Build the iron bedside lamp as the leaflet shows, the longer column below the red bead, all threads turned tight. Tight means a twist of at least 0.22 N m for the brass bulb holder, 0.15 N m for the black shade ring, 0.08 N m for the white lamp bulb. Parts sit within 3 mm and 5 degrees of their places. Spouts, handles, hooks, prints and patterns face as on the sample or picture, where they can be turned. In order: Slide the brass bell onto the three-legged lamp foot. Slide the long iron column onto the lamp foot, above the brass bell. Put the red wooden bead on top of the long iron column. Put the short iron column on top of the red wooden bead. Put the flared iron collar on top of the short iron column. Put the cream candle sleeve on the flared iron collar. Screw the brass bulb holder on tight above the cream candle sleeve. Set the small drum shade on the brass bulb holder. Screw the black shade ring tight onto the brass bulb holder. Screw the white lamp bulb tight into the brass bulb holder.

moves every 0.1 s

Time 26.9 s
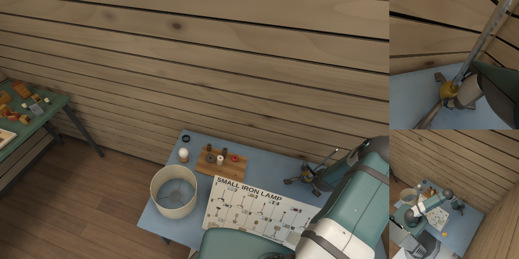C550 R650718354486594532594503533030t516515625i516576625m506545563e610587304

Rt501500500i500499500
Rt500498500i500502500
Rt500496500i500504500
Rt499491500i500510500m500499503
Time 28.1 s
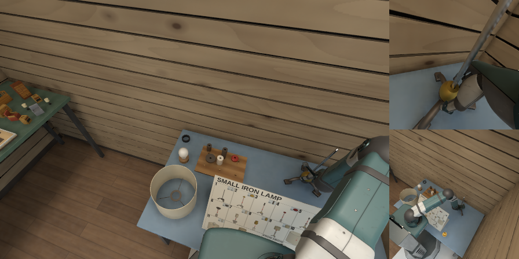C550 R650718354486594532594503533044t515506625i516587626m506543574e610587304

R503493492
R503486485500501499500t500510500i500491500
R500480481499499496500t500502500
R485477482497490490500t500502500
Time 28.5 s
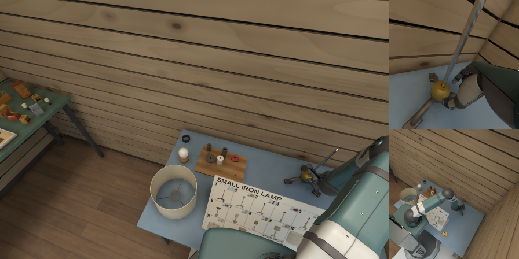C550 R650711347490594531594499534028t515516625i516576626m506543574e610581301

R468477486495481484500t500499500i500498500
R455479494494475481500t500504499i500494499m500500499
R449482502493473480500t500501500i499500500m500501500
R447485511493472482500t500501500
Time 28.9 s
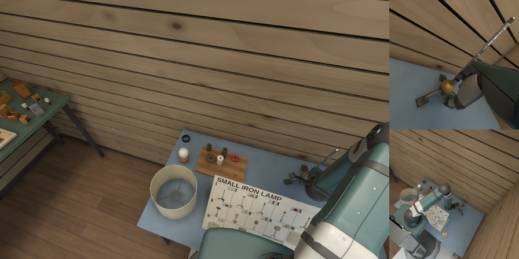C550 R632702345508597522572479566025t515518624i515573626m506544574e603571302

R447489518493473485500i500503500m500500501
R448492523493475489500
R449495527494477491500
R449498528494477492500
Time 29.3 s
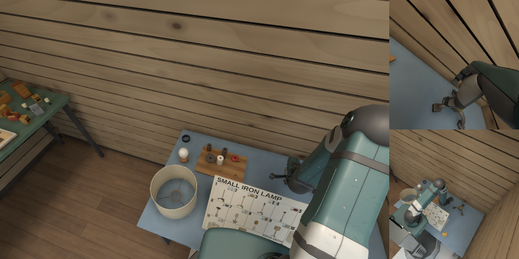C550 R611698354518597517539477589026t515518625i515575625m506543575e590567308

R449500528494477491500
R448503527495474487500
R448507526496471483500
R449511526498468478500
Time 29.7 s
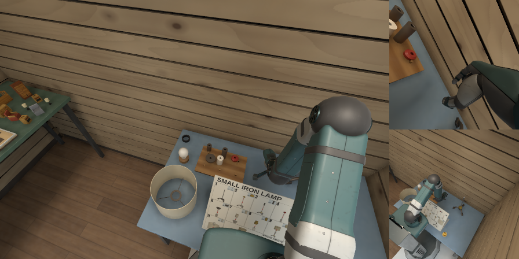C550 R591699365532593520496480598026t515518625i515575625m506543575e576568315

R451513526500467475500
R451509526501470477500
R451504526501474481500
R450500525501477484500
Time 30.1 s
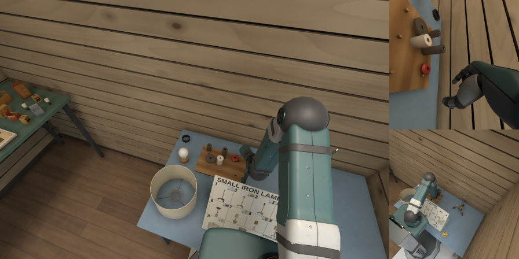C550 R571702377549579538451489586026t515518625i515575625m506543575e563574322

R450497525502479487500
R450495523502481489500
R452495520501483490500
R458499515501486492500
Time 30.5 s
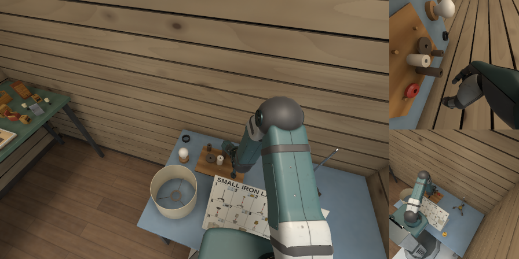C550 R551699387549569553428497569026t515518625i515575625m506543575e550575322

R467505511502489494500
R480510506501493496500
R491511502
R498508500
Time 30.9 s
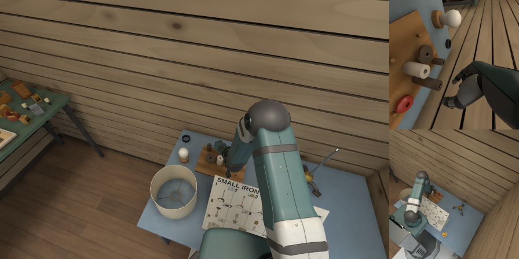C550 R544702389548566558422501563026t515518625i515575625m506543575e545579324

hold
hold
hold
R499505499
R499509499
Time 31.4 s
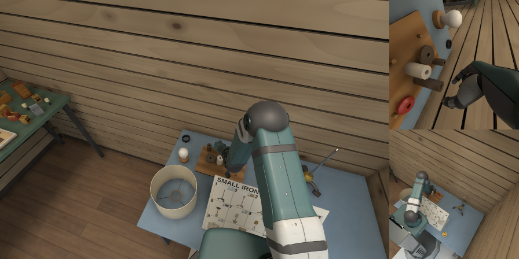C550 R544704389547566558422500563026t515518625i515575625m506543575e545580324

R500515500
R500519500
R499522499
R499522499
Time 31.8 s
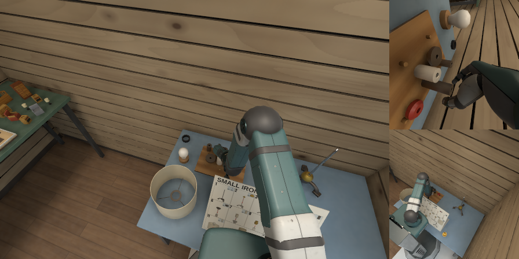C550 R543712388547566558422500563026t515518625i515575625m506543575e544586327

R500520500
R500516500
R500512500
R499509500
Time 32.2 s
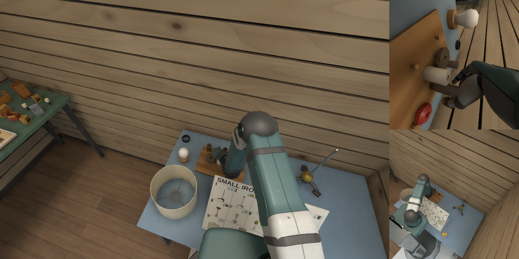C550 R544718388547566558422500563026t515518625i515575625m506543575e544593329

R500506500
R500502500
hold
hold
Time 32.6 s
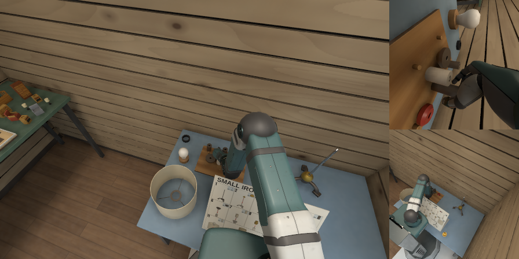C550 R544718388547566558422500563026t515518625i515575625m506543575e544594329

hold
Rt500506500i500495500
hold
Rt500506500i500495500
Rt500505500i500495500
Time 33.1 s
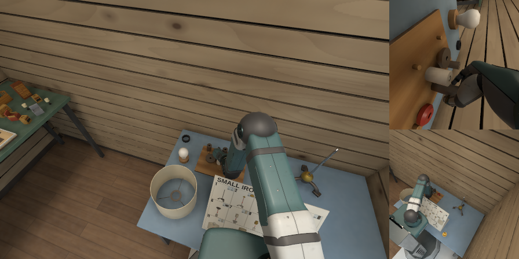C550 R544718388547566558422500563018t515524625i515571625m506543575e544594329

Rt500504500i500495500
Rt500505500i500495500
Rt500505500i499500500
Rt500505499i500495499m500500499
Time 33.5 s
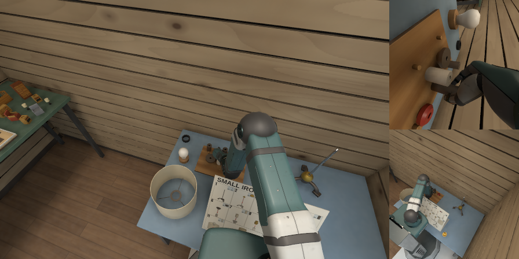C550 R544718388547566558422500563013t515528625i515568626m506543575e544594329

Rt501512496i502487496m500500497
Rt501518493i503479493
R500500500t501519493i503479493m500500497
R500495500t501520494m500500497
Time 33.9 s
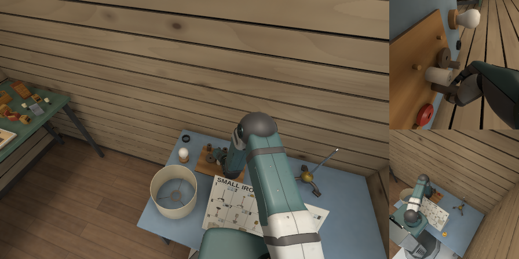C550 R544718388547566558422500563011t516529624i515566625m506544571e544594329

R502488500m500500497
R510481501500502500500m500500497
R520475501500504500500m500500497
R532471501500507500500
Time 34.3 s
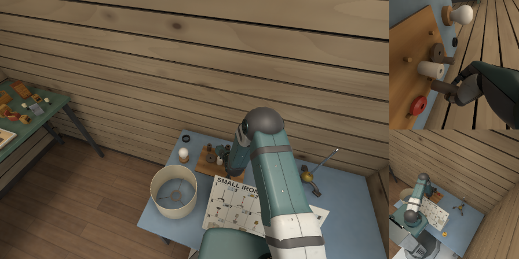C550 R548710389549566557424500565011t516529624i515566625m507544568e547586327

R539470500500508500500m500500497
R543469499500509500500
R544469498500509500500m500500497
R544469497500509500500
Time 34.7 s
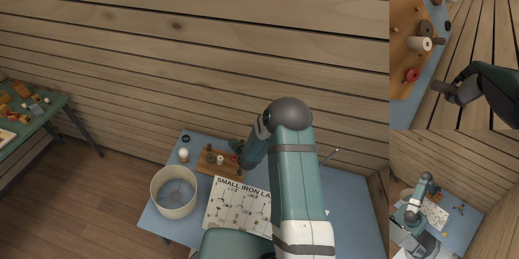C550 R565697388555567550433500574011t516529624i515566625m507544564e556574322

R544470495500509500500
R543469493500509499500m500501499
R543469492500509499500
R543469491500509500500
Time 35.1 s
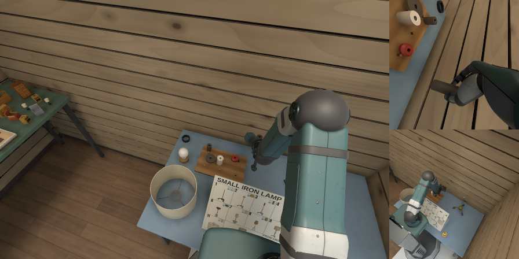C550 R583684386561567542443500582011t516529624i515566625m507544563e565563314

R543469490500509500500
R543469488500509499500
R543469487500509499500
R542469485500509500500
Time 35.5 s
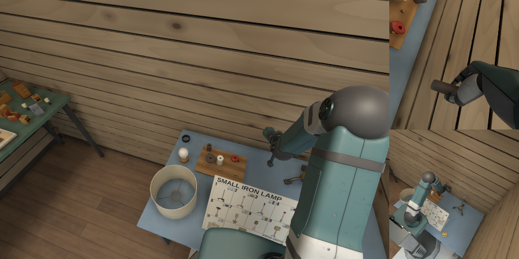C550 R601670381566567534454500589011t516529624i515566625m507545563e571553303

R541470484500509500500
R541469483500509499500
R540469481500509499500
R539469480500509500500
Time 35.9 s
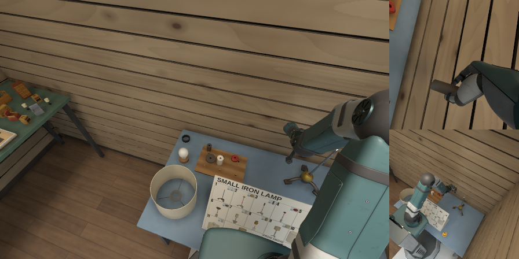C550 R618656373570566525466500594011t516529624i515566625m507545563e574544292

R539470479500509500500
R539469477500509499500
R538469476500509499500
R536469475500509500500
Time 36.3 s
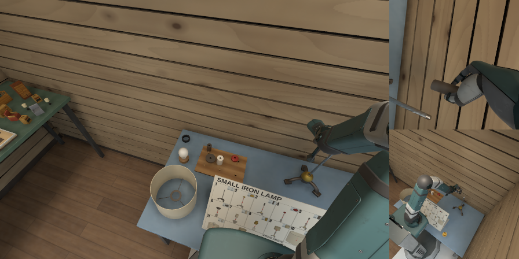C550 R634643364573566516479500598011t516529624i515566625m507545563e574538280

R534473475500508500500
R528484478500507500500
R522496483500505500500
R513505491500503499500
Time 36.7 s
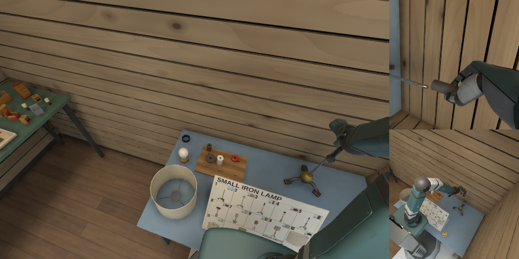C550 R646636355574567508489500599011t516529624i515566625m507545563e575536274

R505509497t499519493
hold
R500502499
hold
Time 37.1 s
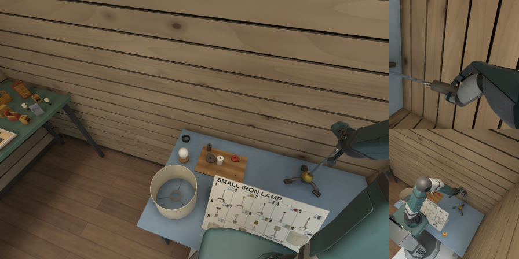C550 R647638354575566508490500599011t515529624i515566625m507545563e576537275

hold
R499502500501500499500
R499503499
R499506499501500498500
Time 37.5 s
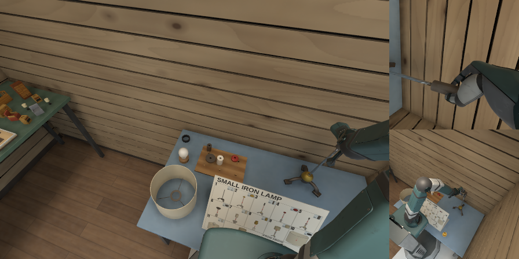C550 R647638354575566508490499599011t514529624i515566625m507545563e576537275

R499509499501500498500
R499510500501500499500t501519494
R500511500
R500514500
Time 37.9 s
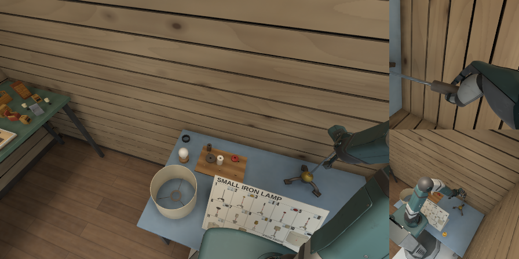C550 R647642354576564509489498599011t515529624i515566625m507545563e578538278

R500518500
R500526500
R500533499
R500537500
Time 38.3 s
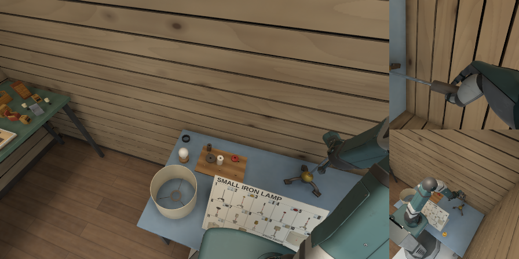C550 R647653354576564509489498599011t515529624i515566625m507545563e583543284

R500539500
R499540500
R500540500
R500540500
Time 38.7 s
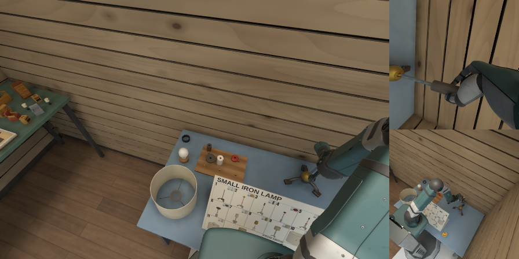C550 R647670354576564509489498599011t515529624i515566625m507545563e591554294

R500540499
R499540500
R500540500
R500537500
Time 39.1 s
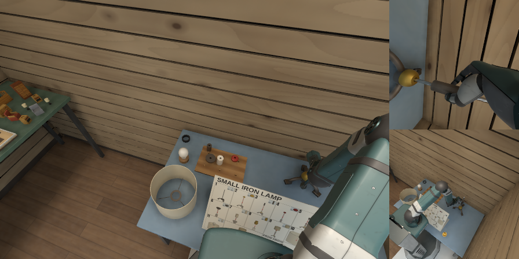C550 R647687354576564509489498599011t515529624i515566625m507545563e598567302

R499533500
R499526500
R500519500
R500513500
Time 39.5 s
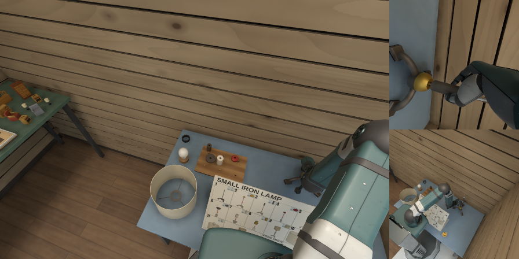C550 R647699354576564509489498599011t515529624i515566625m507545563e601577306

R499509500
R500505500
hold
hold
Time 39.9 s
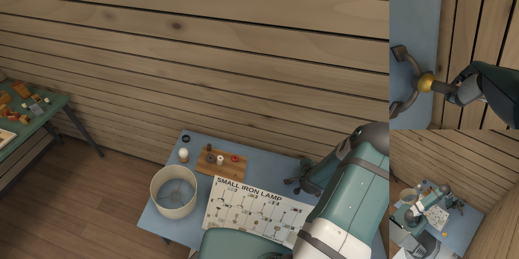C550 R647701354576564509489498599011t515529624i515566625m507545563e602579307

Rt502519494
Rt502515496i503484495
Rt501505499i501495499
Rt500499500i500501500
Rt499497500i499503500
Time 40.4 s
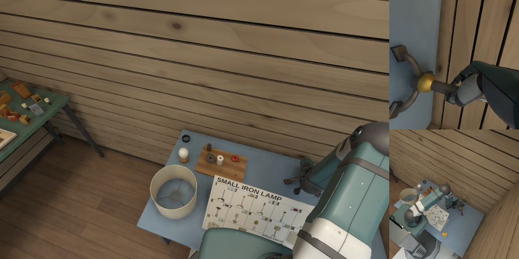C550 R647701354576564509489498599013t515528624i516567625m507545563e602579307

Rt500496500i500505500
Rt500491500i500508500m500499505
Rt500493500i500506500m500498507
Ri500503500m500499509
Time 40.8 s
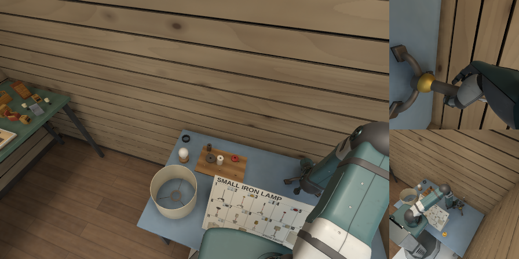C550 R647701354576564509489498599024t515520624i515574625m507543567e602579307

hold
Rm500501504
hold
hold
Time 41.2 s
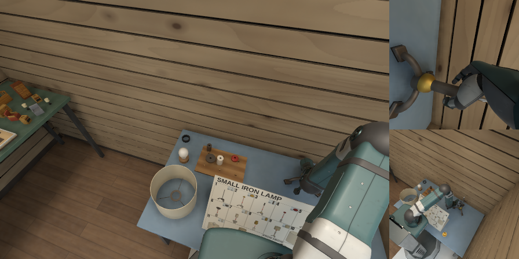C550 R647701354576564509489498599026t515519624i515575625m507544573e602579307

R496498499500499500500t501493500i500506500m500500501
R490494499i500507500
R482488500501498501500
R475485502502498504500t500498500
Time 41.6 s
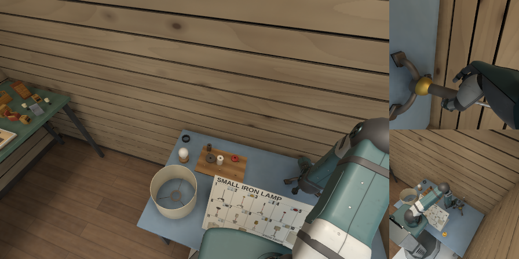C550 R642697354575565512487497599035t515512624i515581625m507544574e600576307

R468491511506501511500
R463501521509504518500
R460508527511507523500
R458511529511509525500
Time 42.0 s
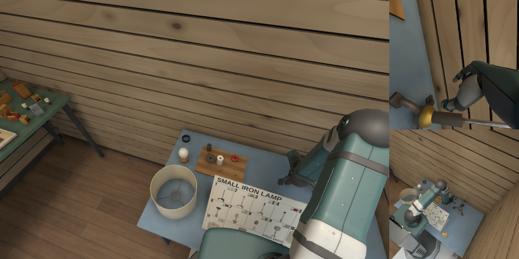C550 R625698363556581517498481598036t515512624i515582625m507544574e592572310

R457512528510509526500
R456513527509510527500
R455513525509511527500
R454514522508511527500
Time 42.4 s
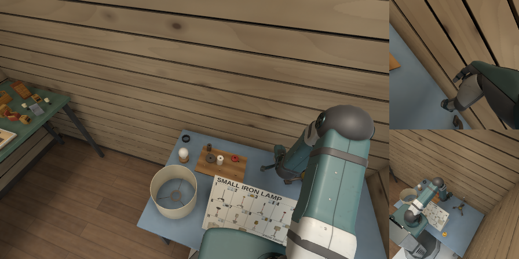C550 R605703374523595522522472594036t515512624i515582625m507544574e584575316

R453514520507511526500
R452514518506511526500
R451515516505512526500
R451515514504512526500
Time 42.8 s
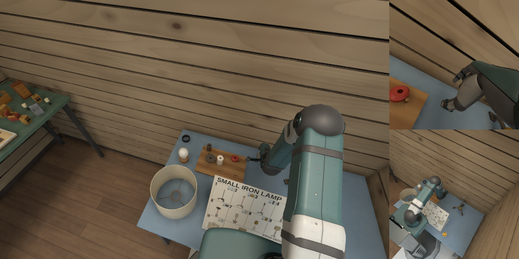C550 R584710381490595529547479586036t515512624i515582625m507544574e575580322

R450516511503512526500
R451516509502512525500
R458518506500510521500
R468518503500508516500
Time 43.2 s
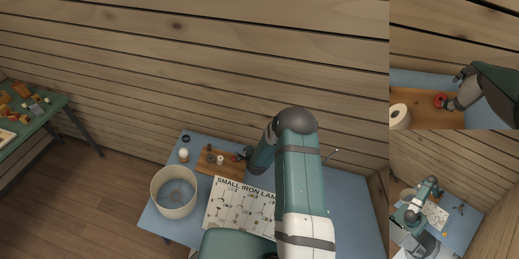C550 R564716385464587534565497576036t515512624i515582625m507544574e565586326

R482517501500504509500
R493514501
R499508500
R500503500
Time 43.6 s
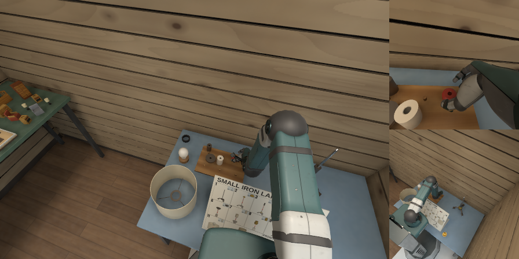C550 R561721385461585535567500575036t515512624i515582625m507544574e563592328

hold
hold
R500505500
R501509501
R501514501
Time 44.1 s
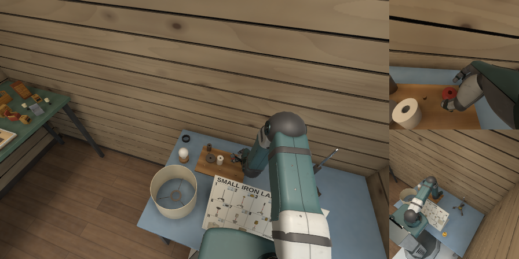C550 R561723385461585535567500575036t515512624i515582625m507544574e563593329

R500516500
R500513500
R501510500
R501506500
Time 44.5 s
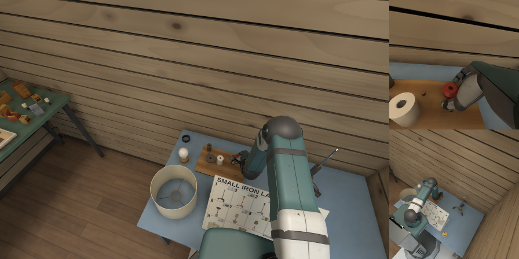C550 R561728385461585535567500575036t515512624i515582625m507544574e563598330

hold
hold
Rt500506500i500495500
hold
Ri500495500
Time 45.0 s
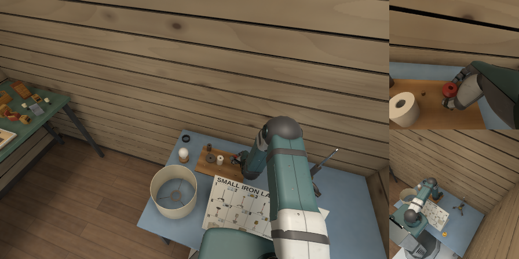C550 R561728385461585535567500575029t515517624i515578625m507544574e563599330

Rt500504500i500495500
Ri500495500
Rt500503500i500495500
Rt500503500i500495500
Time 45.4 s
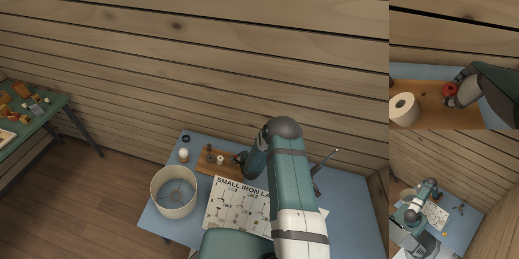C550 R561728385461585535567500575024t516519624i515573625m507544574e563599330

Rt500501500i500498500
Rt500506499i501495499m500500498
Rt500511498i501491498m500500497
R500500500t500511498i501490498m500500497
R500496500t501512498i501489498m500500497
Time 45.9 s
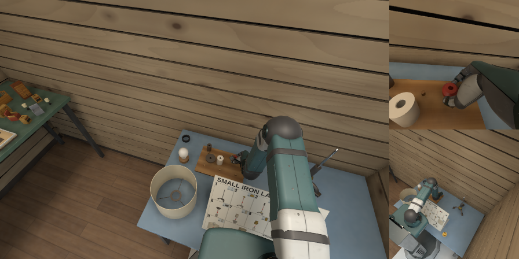C550 R561728385461585535567500575022t515521624i515571625m507544571e563599330

R500490500m500500497
R500479500m500500497
R502469500500501500500m500500497
R510461499500502500500
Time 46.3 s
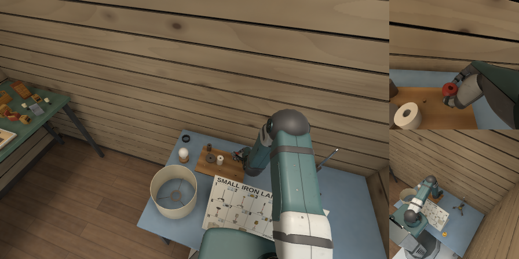C550 R562717385461585535567500574022t516521624i515571625m507544567e563590328

R519457499500504500500i501488498m500500497
R528458498500506500500
R535461497500507500500m500500497
R539465496500508500500
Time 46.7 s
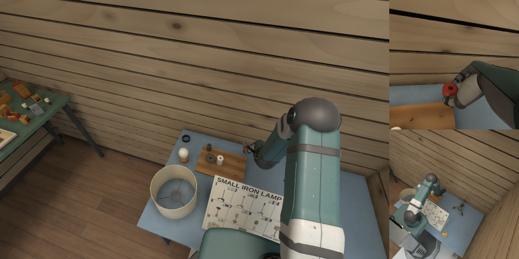C550 R575698385464585539574500568022t516521624i515571625m507544564e568573320

R542468495500509500500
R543469493500509500500m500501499
R543470491500509500500
R543471489500509500500
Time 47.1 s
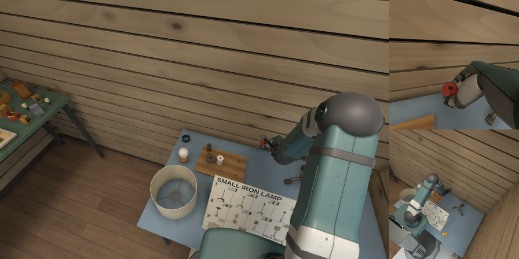C550 R593685382470585544582500557022t516521624i515571625m507545563e575562311

R543471488499509500500
R543470486499509500500
R543470485500509500500
R542470483500509499500
